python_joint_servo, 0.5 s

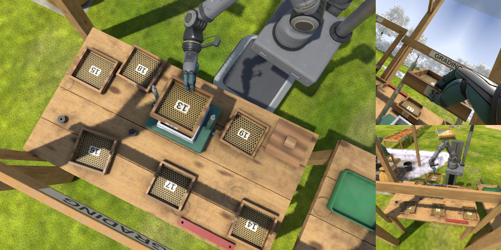R joints 72 29 27 109 -95 -63 62, 495 -176 289, 54 47 -70, 75 11 65, 6, tips 13 30 104, 17 51 106, 3 48 106. Torso joints 527. Base. Camera 740 -37 1276, -13 -7 -99, -58 82 1
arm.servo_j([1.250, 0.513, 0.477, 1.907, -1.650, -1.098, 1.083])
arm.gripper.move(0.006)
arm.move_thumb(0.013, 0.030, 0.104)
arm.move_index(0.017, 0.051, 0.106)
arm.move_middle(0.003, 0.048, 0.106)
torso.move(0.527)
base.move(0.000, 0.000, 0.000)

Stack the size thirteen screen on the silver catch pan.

arm.servo_j([1.210, 0.897, 0.424, 1.830, -1.651, -1.053, 0.764])
arm.gripper.move(0.000)
arm.move_thumb(0.011, 0.044, 0.099)
arm.move_index(0.017, 0.039, 0.102)
arm.move_middle(0.004, 0.042, 0.103)
